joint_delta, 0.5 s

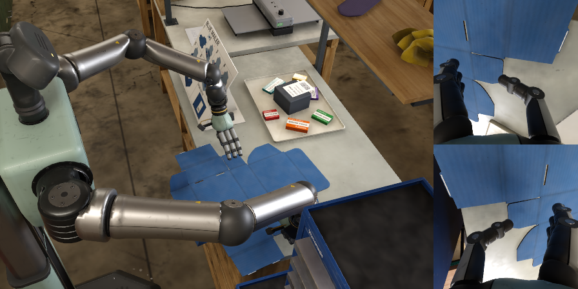R joints 87 30 -119 57 -51 31 33, 654 -239 26, -1 34 -94, -4 94 34, 63, tips 0 4 137, 23 84 142, 0 84 142, -23 84 142. L joints 86 32 -113 67 -52 21 43, 637 190 28, 1 -34 -94, -4 94 -34, 63, tips 0 -4 137, 23 -84 142, 0 -85 141, -23 -84 141. Torso joints 815. Base. Camera 157 -859 1225, 27 64 -72, 92 -40 -1

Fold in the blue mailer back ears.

R468479498453520513489501i500500500m500500500r500500500 L471485499461521509484499i500499499m500499500r500500500 B500500500
